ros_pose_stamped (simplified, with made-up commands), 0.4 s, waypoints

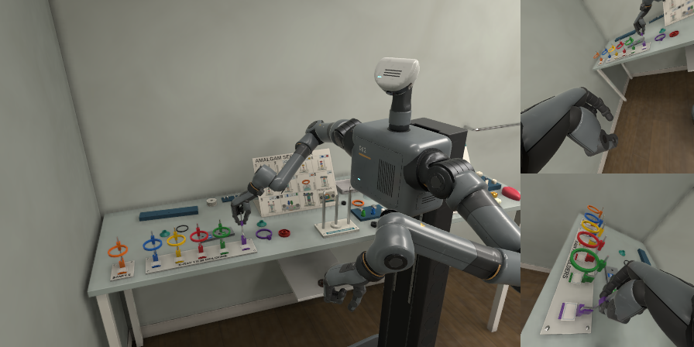R 444 -417 954, 4 11 -99, 83 -56 -3, 0, tips 16 36 123, 24 55 125, 6 45 63, -14 43 56. L 469 299 1108, 0 0 -100, -59 81 0, 13, tips 17 -26 123, 25 -67 125, 6 -44 75, -13 -41 67. Base. Camera 917 867 1754, -37 -84 -40, -91 42 -4
right_pose: {position: {x: 0.4440, y: -0.4169, z: 0.9536}, orientation: {x: -0.881, y: -0.469, z: -0.046, w: 0.039}}
right_gripper: {position: 0.0000}
right_thumb: {thumb_x: 0.0156, thumb_y: 0.0360, thumb_z: 0.1232}
right_index: {index_x: 0.0242, index_y: 0.0553, index_z: 0.1246}
right_middle: {middle_x: 0.0056, middle_y: 0.0449, middle_z: 0.0631}
right_ring: {ring_x: -0.0136, ring_y: 0.0429, ring_z: 0.0560}
left_pose: {position: {x: 0.4694, y: 0.2991, z: 1.1084}, orientation: {x: 0.308, y: -0.951, z: -0.001, w: 0.001}}
left_gripper: {position: 0.0129}
left_thumb: {thumb_x: 0.0168, thumb_y: -0.0260, thumb_z: 0.1231}
left_index: {index_x: 0.0253, index_y: -0.0668, index_z: 0.1249}
left_middle: {middle_x: 0.0056, middle_y: -0.0439, middle_z: 0.0746}
left_ring: {ring_x: -0.0131, ring_y: -0.0405, ring_z: 0.0668}
base: {forward: 0.0000, left: 0.0000, turn_left: 0.000}

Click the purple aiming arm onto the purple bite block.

right_pose: {position: {x: 0.4439, y: -0.4167, z: 0.9516}, orientation: {x: -0.881, y: -0.469, z: -0.046, w: 0.039}}
right_gripper: {position: 0.0001}
right_thumb: {thumb_x: 0.0229, thumb_y: 0.0603, thumb_z: 0.1135}
right_index: {index_x: 0.0222, index_y: 0.0321, index_z: 0.1126}
right_middle: {middle_x: 0.0056, middle_y: 0.0450, middle_z: 0.0631}
right_ring: {ring_x: -0.0134, ring_y: 0.0421, ring_z: 0.0566}
left_pose: {position: {x: 0.4695, y: 0.2991, z: 1.1083}, orientation: {x: 0.308, y: -0.951, z: -0.002, w: 0.001}}
left_gripper: {position: 0.0126}
left_thumb: {thumb_x: 0.0167, thumb_y: -0.0261, thumb_z: 0.1231}
left_index: {index_x: 0.0256, index_y: -0.0670, index_z: 0.1249}
left_middle: {middle_x: 0.0056, middle_y: -0.0436, middle_z: 0.0743}
left_ring: {ring_x: -0.0133, ring_y: -0.0405, ring_z: 0.0662}
